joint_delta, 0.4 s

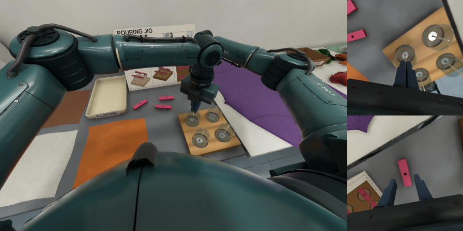R joints 83 31 -83 62 -97 91 -48, 592 -235 63, 0 0 -100, -98 20 0, 40. L joints 99 -12 -95 76 100 -85 42, 380 -154 113, 1 0 -100, -71 -70 0, 2. Torso joints 305. Base. Head -12 52. Camera 103 -15 447, 61 -12 -78, -20 -98 0

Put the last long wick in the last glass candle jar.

L492500493501493507500503 E501500
